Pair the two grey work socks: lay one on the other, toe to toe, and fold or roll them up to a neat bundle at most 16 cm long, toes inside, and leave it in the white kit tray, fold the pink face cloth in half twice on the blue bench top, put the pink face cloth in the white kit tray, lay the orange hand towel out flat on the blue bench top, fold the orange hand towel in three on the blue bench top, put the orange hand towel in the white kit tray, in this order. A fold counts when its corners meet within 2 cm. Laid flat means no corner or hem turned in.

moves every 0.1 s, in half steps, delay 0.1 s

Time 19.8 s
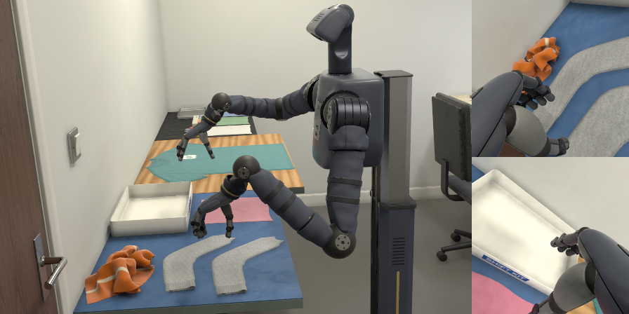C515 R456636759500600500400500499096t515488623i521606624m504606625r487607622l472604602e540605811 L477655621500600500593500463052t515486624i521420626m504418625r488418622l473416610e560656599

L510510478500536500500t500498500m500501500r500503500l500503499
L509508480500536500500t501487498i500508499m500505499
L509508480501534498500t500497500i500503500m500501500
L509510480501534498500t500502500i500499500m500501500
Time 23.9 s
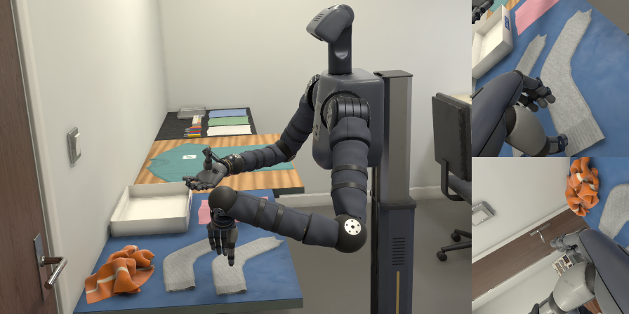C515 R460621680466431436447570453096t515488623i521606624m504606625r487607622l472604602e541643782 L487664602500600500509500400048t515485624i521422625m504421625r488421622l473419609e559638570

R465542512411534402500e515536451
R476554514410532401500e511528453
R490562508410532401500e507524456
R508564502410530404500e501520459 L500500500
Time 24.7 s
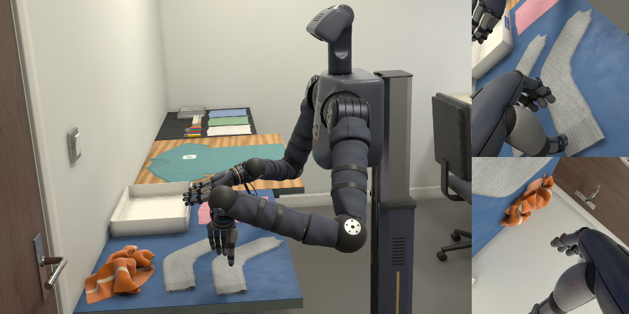C515 R460649683406528522479506402096t515488623i521606624m504606625r487607622l472604602e544653764 L487664602500600500509500400048t515485624i521422625m504421625r488421622l473419609e559638570

R564532475441528431500e493506473
R569526473448528435500e495504474
R572520472455528439500e494504475
R572514475462526443500e494504475
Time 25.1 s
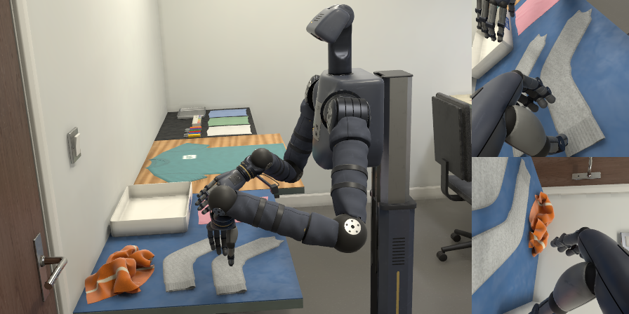C515 R476657677438576517456484412096t515488623i521606624m504606625r487607622l472604602e543654759 L486664602500600500509500400048t515485624i521422625m504421625r488421622l473419609e559638570

R570510479469524447500e494504478
R567506481475522451500e494502478
R562502485480520456500e495502481
R558498488484518460500e496502484
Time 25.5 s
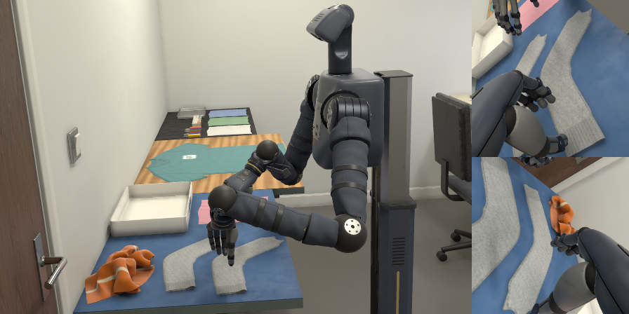C515 R493659672473596507436487424096t515488623i521606624m504606625r487607622l472604602e542655754 L487664602500600500509500400048t515485624i521422625m504421625r488421622l473419609e559638570

R550498490489516468500e495502485
R542498495492512474500e495500488
R534496497494510478500e496500491
R525496496497508482500e498500492
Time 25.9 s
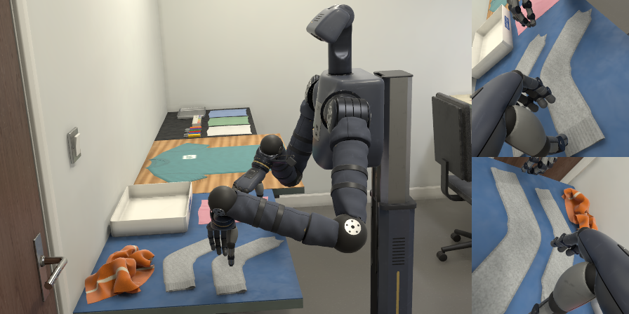C515 R503659671494600501427497432096t515488623i521606624m504606625r487607622l472604602e541655752 L487664602500600500509500400048t515485624i521422625m504421625r488421622l473419609e559638570

R518498497497506489500e500500493
R510500499499502495500
R503500502499500497500
hold
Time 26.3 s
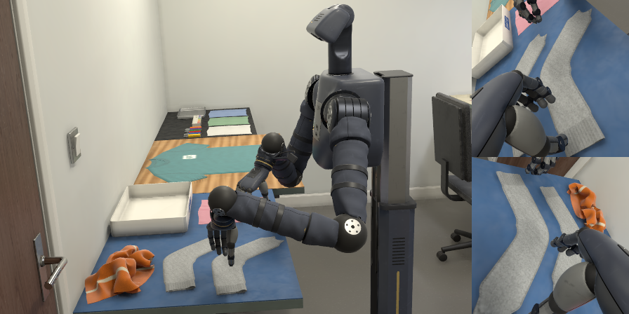C515 R506658670500600500425500434096t515488623i521606624m504606625r487607622l472604602e541655751 L487664602500600500509500400048t515485624i521422625m504421625r488421622l473419609e559638570

R500500500
hold
R500502500t500505501i500496501m500495500r500495500l500497502
R504508500t500512501i500488501m500488500r500488500l500491505 L500506500500502500500
R511516502i500488501m500488500r500488500 L500512500
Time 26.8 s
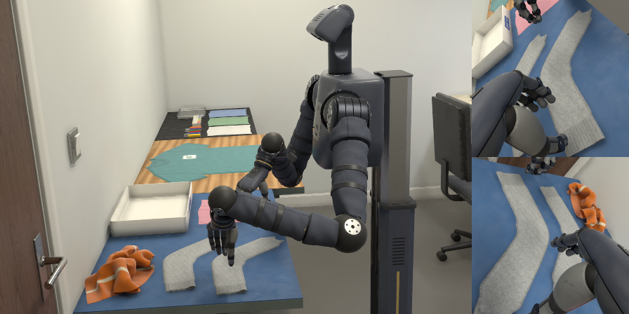C515 R506659670500600500425500434096t515491624i521603625m504604625r488604622l472603603e542655751 L487664602500600500509500400048t515485624i521422625m504421625r488421622l473419609e559638570

R513520501t500513500i500488500m500488500r500488500l501491504 L500514500
R513520501t500512500i500489500m500488500r500488500l501490503 L502514501
R512520500t500513500i500489500m500488500r500488500l501491502 L502512501
R512520500t500507500i500490500m500489500r500489500l500492501 L500512500
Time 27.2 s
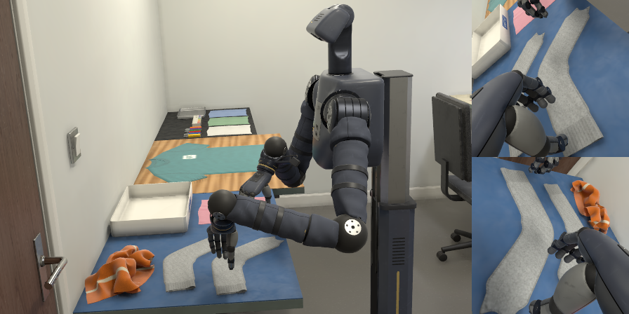C515 R509663671500600500425500434066t515507624i521587626m504588625r488588622l473590609e545656754 L487667602500600500508500400048t515485624i521422625m504421625r488421622l473419609e560639570

R512520500499500502500t500505500i500496500m500495500r500495500l500494500 L498514499501500498500
R512518500t500503500i500496500m500496500r500497500l500495500 L500514500
R513518501t500503500m500499500l500497500 L500512500502500501500
R513520501t501514498i500491499m500495499 L500514500
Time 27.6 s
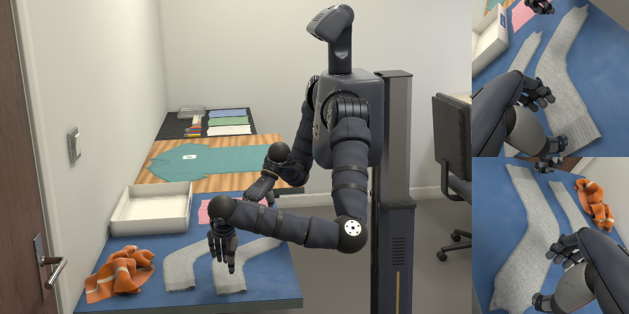C515 R511667670499600500425499434052t515513624i521580626m504580625r488580622l473582609e548657755 L487670602501600501508501400048t515485624i521422625m504421625r488421622l473419609e560639571

R512520500t500505500i500497500m500498500r500499500 L500514500500502500500
R511520502t500499500i500501500m500499500 L500514500
R511520502m500502500 L500512500
R512520500i500503500 L502514501
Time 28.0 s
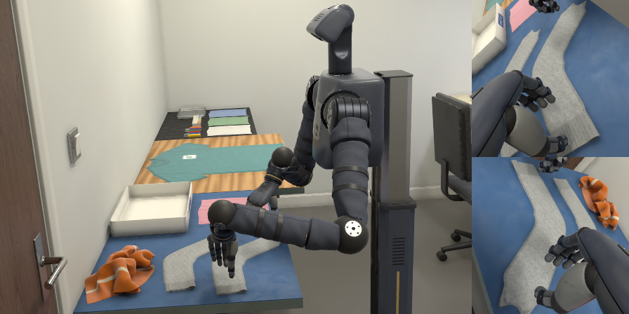C515 R514672671499600500425499434043t515518624i521576625m504577625r488579622l473581609e552657758 L486673602500600501507501400048t515485624i521422625m504421625r488421622l473419609e561640572

R510520499499502502500m500501500 L500516500502500501500
R509520501 L500516500
R506522501 L500518500
R504522500 L500520500
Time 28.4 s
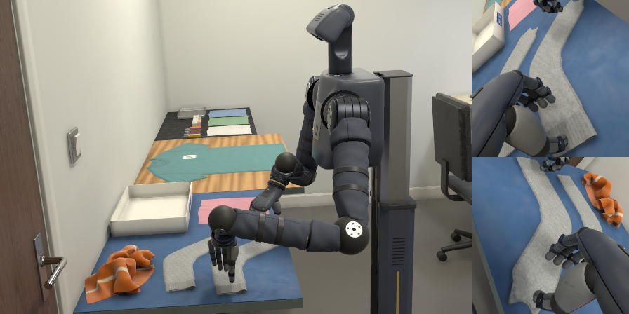C515 R516676671498600499425498434048t515516624i521578625m504579625r488579622l473581609e556658760 L487677602500600502507502400048t515485624i521422625m504421625r488421622l473419609e561641572

R502522501 L500522500
R500522500 L500522500
R500522500 L500522500
R500520500 L500520500
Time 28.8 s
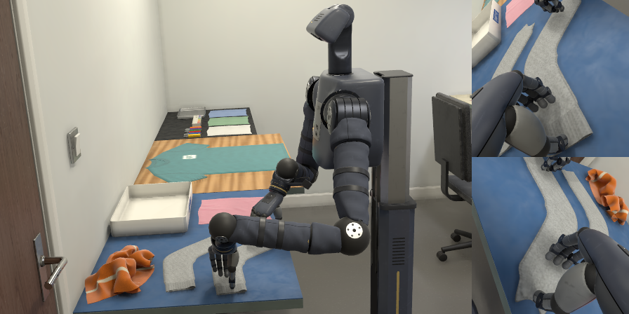C515 R517681670499600499425498434048t515516624i521578625m504579625r488579622l473581609e558658761 L486681602500600502507502400048t515485624i521422625m504421625r488421622l473419609e562642573

R500512500 L502512501
hold
hold
Lt500499500
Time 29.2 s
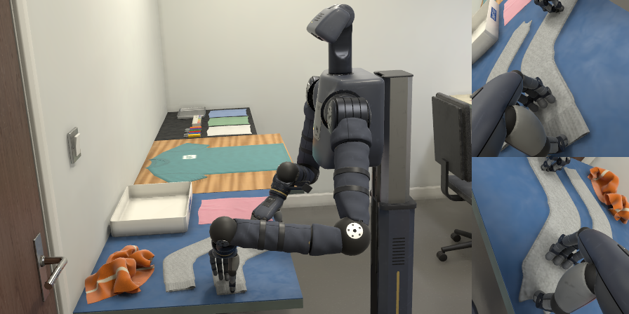C515 R516683670498600499425498434048t515515624i521578625m504578625r488579622l473581609e558657761 L487683602500600501507501400048t515485624i521422625m504421625r488421622l473419609e562642574

hold
R500504500 L500502500
Rt500499501 L500500500t500499501
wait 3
Rt500505500i500495500m500495500r500495500l500495500 Lt500494500i500505500m500505500r500505500l500507500
L499500502
Ri500495500r500495500l500495500 Li500505500m500505500r500505500
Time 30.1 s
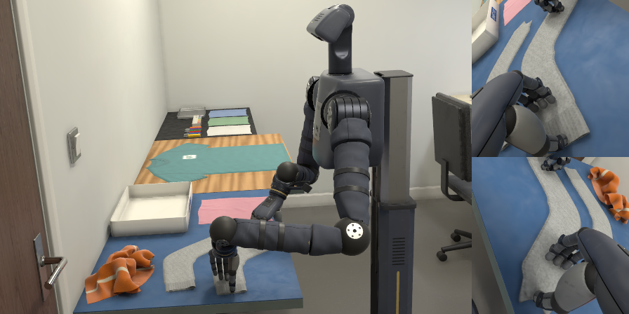C515 R517683670499600499425498434043t515517625i521575625m504575625r488575622l473577609e558658761 L487683602500600501507501400041t515482625i521425625m504425625r488424622l472424609e562642574

Rt500506499i500495500m500495500r500495500l500495500 Lt500494499i500505500m500505500r500505500l500506500
R499504502i500495500r500495500l500495500 L500500500t500494499i500505500m500505500r500505500l500506500
Rt500505500i500495500m500495500r500495500l500495500 Li500505500m500505500r500505500l500506500
Rt500504500i500495500m500495500r500495500l500495500 Lt500496500i500505500m500505500r500505500l500505500
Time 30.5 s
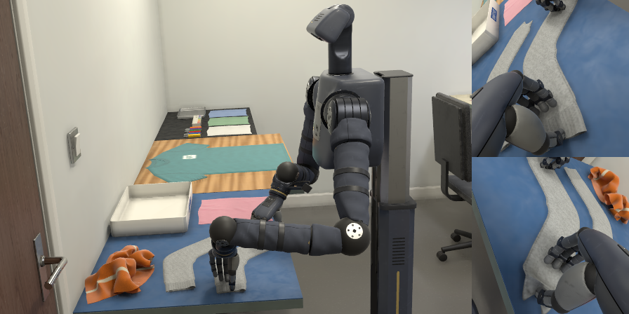C515 R516683670498600499425498434033t515522624i521570625m504570625r488570622l473572609e558658761 L487683602500600502507502400029t515475624i521431625m504430625r488430622l472431609e562642574

Rt500504500i500495500r500495500l500495500 Lt500497500i500505500m500505500r500505500l500505500
R502506501t500505500i500495500m500495500r500495500l500495500 Lt500497500i500505500m500505500r500505500l500504500
Ri500495500m500495500r500495500l500495500 Lt500496500i500505500m500505500r500505500l500505500
Rt500504500i500495500r500495500l500495500 L500502500t500496500i500505500m500505500r500505500l500504500
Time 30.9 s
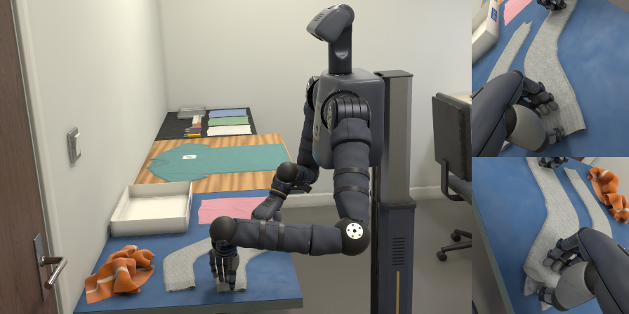C515 R516683670498600499425498434023t514526624i521564626m504564625r488564622l472566609e558658761 L487683602500600502507502400020t515472624i521437625m504436625r488436622l472436609e562642574

Rt501505500i500494500m500495500r500495500l500495500 Lt500496500i500505500m500505500r500505500l500504500
Rt501505500i500494500m500495500r500495500l500495500 Lt500496500i500506500m500505500r500505500l500504500
Rt500505500i500494500m500495500r500494500l500495500 Lt500496500i500506500m500505500r500505500l500504500
R501506503t500505500i500494500m500495500r500494500l500495500 Lt500496500i500506500m500505500r500505500l500504500
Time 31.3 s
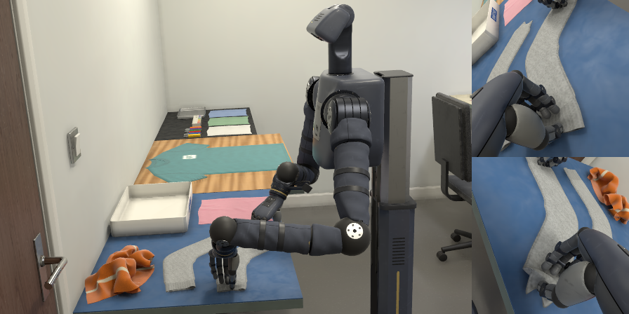C515 R516683670498600499425498434012t515531624i521558626m504559625r488557622l472559609e558658761 L487683602500600502507502400009t515467624i521443626m504442625r488442622l472441609e562642574

Rt500505500i500494500m500495500r500494500l500495500 Lt500496500i500506500m500505500r500505500l500504500
Rt500505500i500493499m500495500r500494500l500495500 Lt500495500i500507499m500505500r500505500l501504500
Rt500506500i500493499m500495500r500494500l500495500 Lt500495500i500507498m500505500r500506500l501505500
Rt500506500i500494499m500495500r500495500l501495500 Lt500495500i500506498m500506500r500506500l500505500
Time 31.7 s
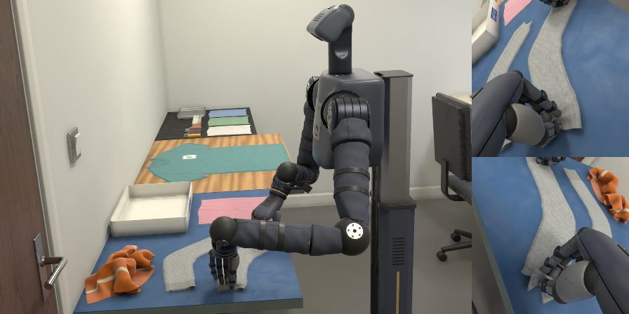C515 R516683670498600499425498434003t515535625i521552626m504554626r488550622l472553609e558657762 L487683602500600502507502400000t515463625i521449626m504448626r488448622l472446609e562642574

Rt500507500m500494500l501496500 L498500499t500494500m500506500l500504500
Rt500503499m500494499 Lt500493499l500503500
Rt500509497i499495498m500497498 Lt500491499
Rt501517495i499491497m500496498 Lt501492497i499502499m500503498
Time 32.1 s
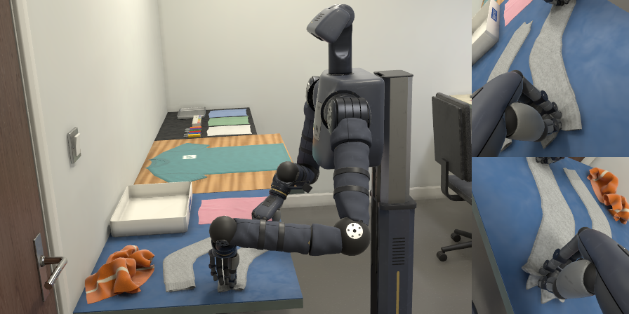C515 R516683670498600499425498434000t515535626i521550625m504550626r488547622l473549609e558658761 L487683602500600502507502400000t514462626i522451625m504451627r488453622l472451609e562642574

R501506503t502523492i499489495m501495497 Lt502485495i499506498m500505497
Rt502524491i499488495 Lt502479492i499509497m501507496
Rt502523492 L500500500t502479492i499510496
Lt502482493
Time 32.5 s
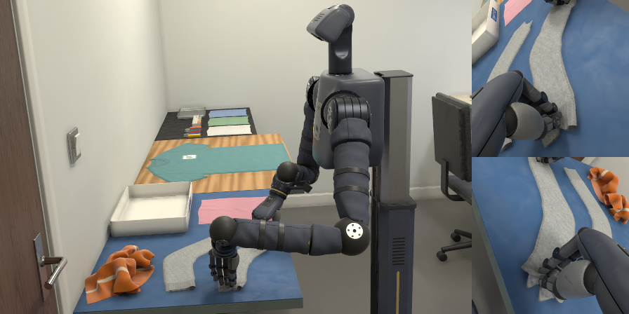C515 R516683671498600499425498434000t516538625i523551626m505551626r488547622l473549609e558658761 L487683602500600502507502400000t515457624i522451625m504451627r488453622l472451609e562642573

L500502500i498510496
hold
R500506500
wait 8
R500508500
hold
R502506501
hold
hold
hold
hold
hold
R500490500501500498500 L500484500498500499500
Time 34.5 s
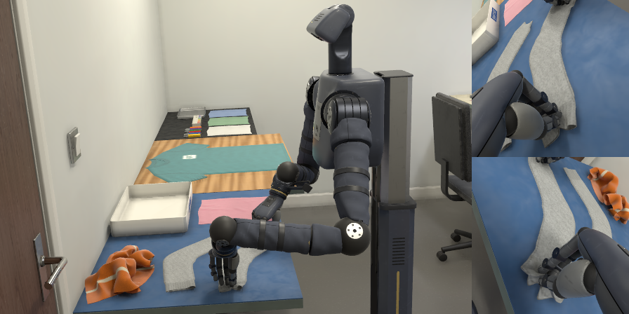C515 R516683670498600499425498434000t516539625i524551626m505550626r488547622l473549609e558658761 L487683602500600502507502400000t515457624i522450626m504451627r488453622l472451609e562642574

R500472500502500497500 L500468500
R498460499502500497500m500494497 L499462502498500499500
R500462500 L500464500
R500476500 L498476499
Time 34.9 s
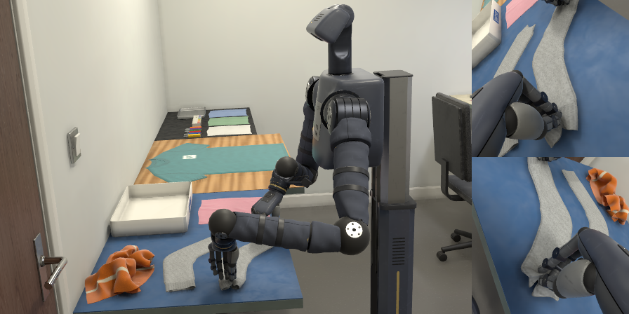C515 R516677670500600500425500434000t516539625i524551626m504550625r488547622l473549609e555658758 L487676602501600500507500400000t515457624i522450626m504451627r488453622l472451609e561640572

hold
hold
hold
hold
R484486504 L485488505499500502500
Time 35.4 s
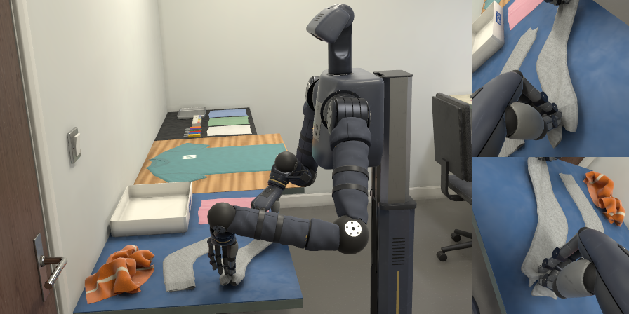C515 R516675670500600500425500434000t516539625i524551626m504550625r488547622l473549609e555658758 L486674602501600500507500400000t515457624i522450626m504451627r488453622l472451609e561640571

R463470511500498500500 L466474510
R442456517 L447462515497498501500
R425450521500498500500 L432454518
R415454527500498500500 L421452521500498500500
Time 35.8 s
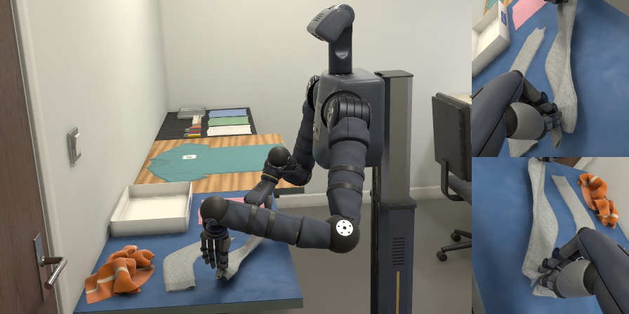C515 R507668673500600500425500434000t516539625i524551626m504550625r488547622l473549609e545656757 L478668604500600499508499400000t515457624i522450626m504451627r488453622l472451609e549638573

R411462529500496500500 L416460525502496501500
R407476532 L411476529
R405490535500498500500 L406490531500498500500
R403500538500498500500 L404498529
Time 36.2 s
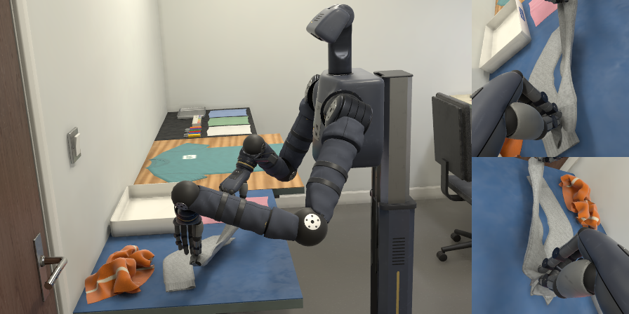C515 R487661680500600500427500432000t516539625i524551626m504550625r488547622l473549609e534650760 L459661610500600500510500400000t515457624i522450626m504451627r488453622l472451609e529633581

R406504538 L406504531499498502500
R418514533 L417514528499496502500
R436526525499498502500 L438526519
R481536509 L482536503
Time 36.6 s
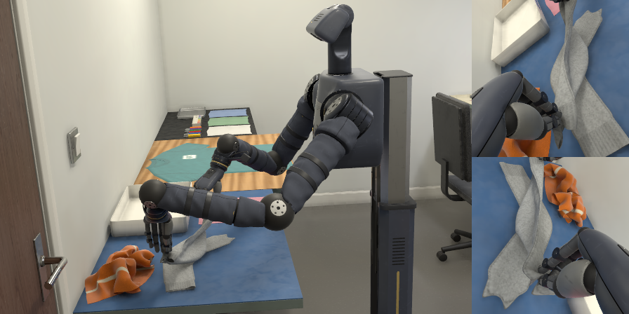C515 R468663687501600500428501431000t516539625i524552626m504550625r488547622l473549609e528646763 L439663616501600500511500401000t515457624i522450626m504451627r488453622l472451609e514627591

R525540494 L522542490
R552534482 L548536477
R554526478 L555526477
R541528478 L546528490
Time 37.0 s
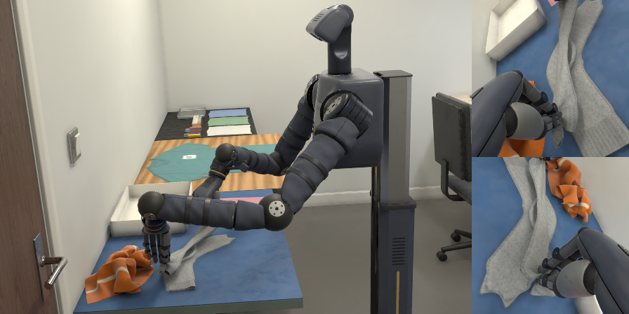C515 R473671685500600500428500430000t516539625i524552626m504550625r488547622l473549609e535649764 L444671613500600500512499401000t515457624i522450626m504451627r488453622l472451609e522632587

R521532475 L531534507
R504536477 L518536517500500500500
R493532480 L508534521
R495520485 L504520514
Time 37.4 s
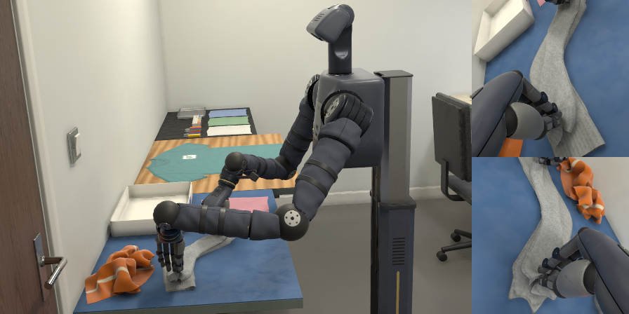C515 R476678681500600500428500430000t516539625i524551626m504550625r488547622l473549609e537652760 L450678615500600500512500401000t515457624i522450626m504451627r488453622l472451609e527637587

R499506495
hold
hold
hold
Rm500495498 L500500500t502483493
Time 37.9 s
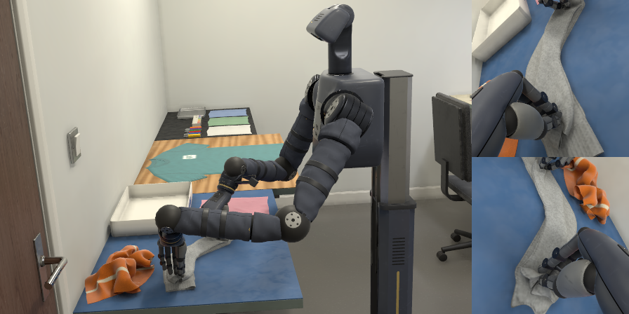C515 R476680679500600500428500430000t516539625i524551626m504550625r488547622l473549609e537652760 L450679616500600500512500401000t515457624i522450626m504451627r488453622l472451609e527637587

Rt501511495i497495497m500502499r499507501l498506501 Lt501492497i499502499m500499498r499494501l498494501
Rt500494499i498510500m500515501r499518501l498514501 Lt501510500i501488501m499488500r499484501l498484502
Rt500481499i498521500m500521501r499524500l498524500 Lt500524501i501478500m500479500r499476500l499477501
Rt500478500i499517500m500518500r500517499l501519500 Li500481500m500476501r500481500l502478499
Ri499516499m500513499r501508499l501511499 Lt500517500i499485499m500485499r501491499
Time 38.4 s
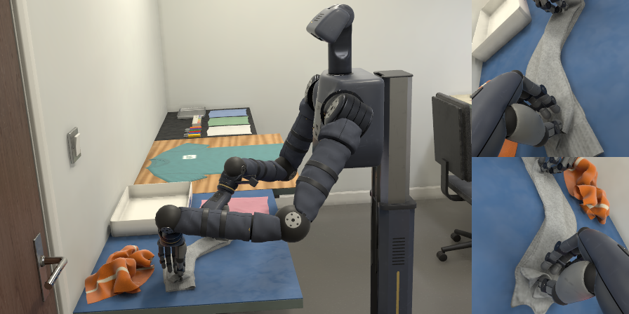C515 R476680679500600500428500430028t515526624i522568626m504568626r487569622l471570610e537652760 L450679616500600500512500401027t515475625i522432626m504432626r486431622l471430610e527637587

Rt500493500i499506499r501506499l502507499 Lt500506499m500493499r501494499
Rt500499500l501504499
hold
hold
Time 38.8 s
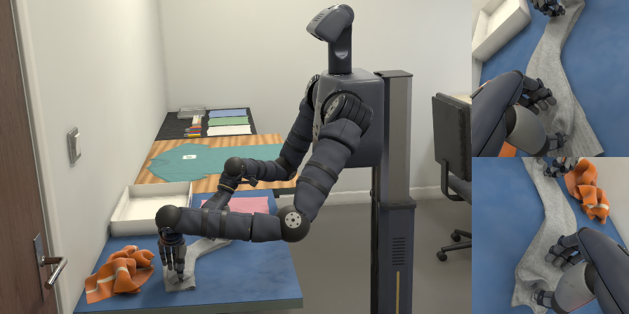C515 R476680679500600500428500430040t515519624i521574625m504575625r487574621l473577609e537652760 L450679616500600500512500401040t515481624i521426625m504426626r487425621l473423609e527637587

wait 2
R503506502t500494500i500506500m500506500r500506500l500505500 L502508489t500506500i500494500m500494500r500494500l500494500
R504514505 L503514479503500499500
R506518506499500502500l500505500 L505518473
R505516503r500502500 L503516474503500499500
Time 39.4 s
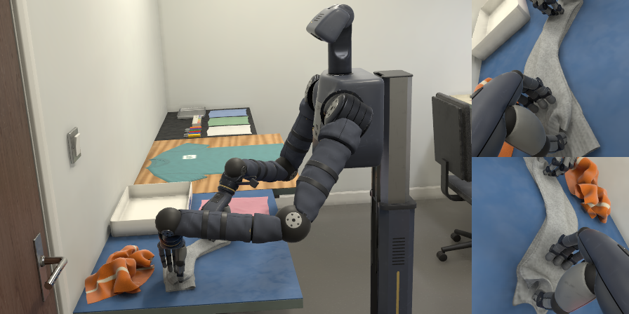C515 R476682680500600500428500430050t515515624i521579625m504580625r487580621l472581609e539652761 L451681613500600501512501401049t515485624i521421625m504420626r487420621l472418609e528637586

R503508502 L502510485
L501504494
R502504501498500499500
Ri501500500
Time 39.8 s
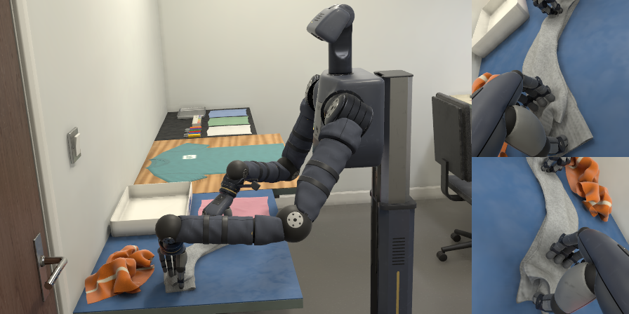C515 R477683680499600499428498430052t515514624i521580625m504581625r487581621l472582609e540653761 L451683611500600502512502401052t515486624i521420625m504419625r487420621l472417609e528637586

hold
Rm500499501
R500504500 Li499500500m500502499
R500508500 L501506498
hold
Ri500500501 Lm500501500
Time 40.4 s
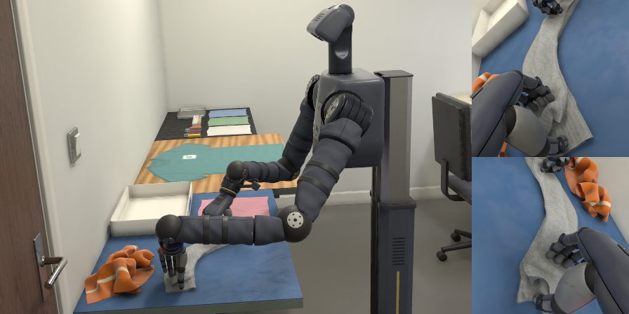C515 R477683680498600498428497430052t515514624i521580625m504581625r487581621l472582609e540653761 L451683611500600502512502401052t515486624i520419625m504420625r487420621l472417609e528637586

Lm500501501
Li500501501
Rt500499500i500501500
hold
Lt500501501i501501500
R500510500t500505500i500495500m500494500r500495500l500494500 Lt500495500i500506499m500505500r500505500l500505500
Rm500495500 Lt500495500
R502510501i500495500m500495500r500495500 Lt500495500m500505500r500505500l500505500
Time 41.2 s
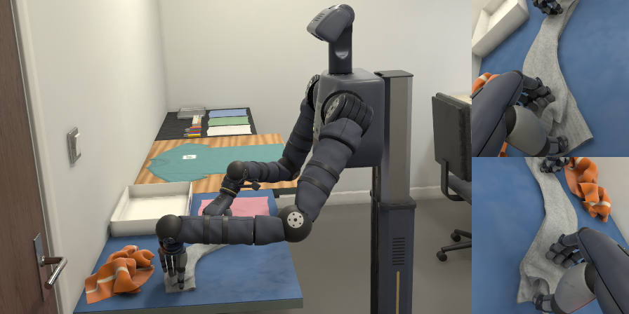C515 R477683680498600498428497430049t515515624i521578626m504579625r487578621l472579609e540653761 L451683611500600502512502401048t515485625i521422626m504422625r487422621l472420609e528637586

Rt500504500i500494500m500495500r500495500l500495500 Lt500496500i500505500m500505500r500505500l500505500
Rt500504500i500494500m500495500r500495500l500495500 L500506500t500496500m500505500r500505500l500505500
R501512503t500504500i500494500m500495500r500495500l500495500 Lt500496500i500505500m500505500r500505500l500505500
Rt500504500i500493499m500495500r500495500l500495500 Lt500496500i500505500m500505500r500505500l500505500
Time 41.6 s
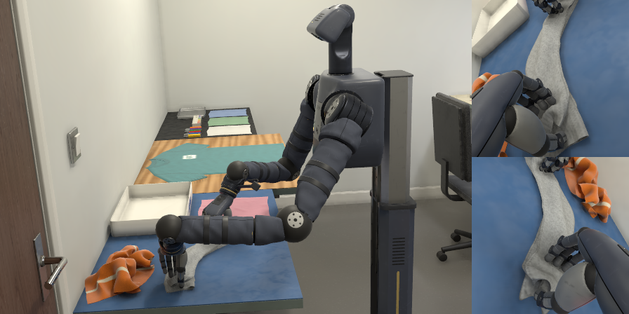C515 R477683680498600498428497430040t515519624i521573626m504575625r487572621l472573609e541653761 L451683611500600502512502401039t515480624i521426625m504426625r487428621l472426609e528637586

Rt500504500i500493499m500495500r500495500l500495500 Lt500496500i500505500m500505500r500505500l500505500
Rt500504500i500493499m500495500r500495500l500495500 Lt500495500i500505500m500505500r500505500l500505500
R502512504t500504500m500495500r500495500l500495500 Lt500495500i500506500m500506500r500505500l500505500
Rt500504500i500495500m500495500r500495500l500495500 Lt500495500i500506500m500506500r500505500l500505500
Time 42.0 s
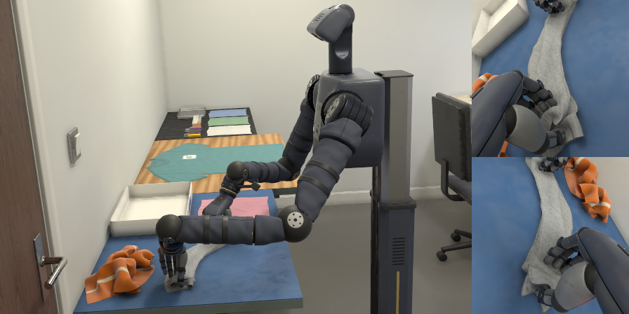C515 R477683680498600497428497430031t515523624i521569625m504571625r487566621l472567609e540653761 L451683611500600502512502401030t515475625i521430626m504429626r487434621l472432609e528637586

R502514504t500504500i500495500m500495500r500495500l500495500 Lt500495500i500507500m500506500r500505500l500505500
Rt500505500i500495500m500495500r500495500l500495500 Lt500495500i500507500m500506500r500505500l500505500
Rt500505500i500493500m500495500r500495500l500495500 Lt500495500i500508499m500507499r500505500l500505500
R502514504t500505500i500498500m500499500r500495500l500495500 Lt500495500i500509499m500507499r500505500l500505500
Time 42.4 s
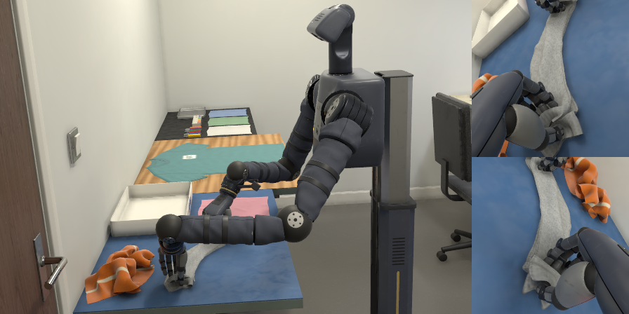C515 R477683680498600497428496430024t515528624i521567626m504568625r487560622l472561609e541653761 L451683611500600502511502401021t515470625i521434627m504434626r487440622l472438609e528637586

Rt500505500r500495500l501495500 Lt500494500i500504499m500507499r500505500l500505500
Rt500505500i500500499r500495500l501495500 Lt500494500m500506500r500505500l501505500
Rt500505500r500494500l500495500 Lt500494500m500506500r500505500l501505500
R502512504t500505500r500494500l500495500 Lt500494499m500507499r500505500l500505500
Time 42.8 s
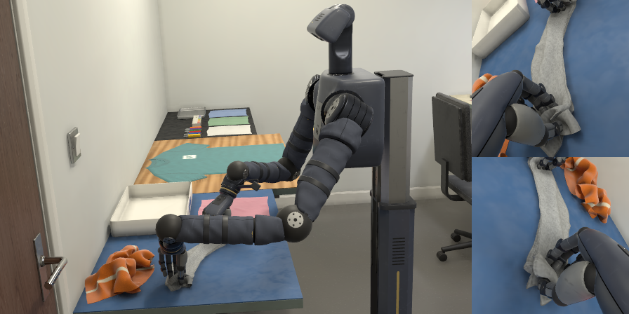C515 R477683680498600497428496430019t515533625i521566626m504568625r487556622l473555609e541653761 L451683611500600502512502401012t515465625i521437626m504439626r487445622l472444609e528637586

Rt500505500r500494500l500495500 Lt500493499m500501499r500505500l500505500
R501514503t500505500r500494499 Lt500493500r500505500l500504500
Rt500506500i500499500
Rt499506500 Lt500493499
